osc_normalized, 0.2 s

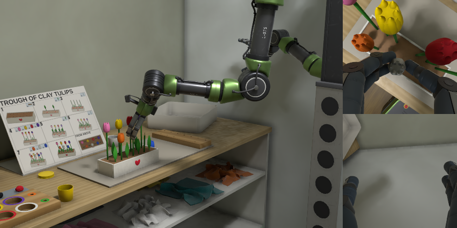R 572 -253 372, 99 -7 -12, 12 0 99, 126, tips 0 -75 146, 12 74 147, -12 74 147. L 450 513 145, 33 29 -90, 62 -79 -2, 15, tips 0 14 143, 12 -14 146, -12 -20 147. Base. Camera -872 1472 611, 73 -64 -23, -66 -75 0

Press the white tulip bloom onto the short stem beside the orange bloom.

[0.000, 0.000, 0.000, 0.000, 0.000, 0.000, -1.00, 0.000, 0.000, 0.000, 0.000, 0.000, 0.000, 0.000, 0.000, 0.000, 0.000, 0.000, 0.000, 0.000, 0.000, 0.000, 0.97, 0.000, 0.144, 0.069, 0.000, -0.125, 0.050, 0.000, -0.144, 0.050, 0.000, 0.000, 0.000]
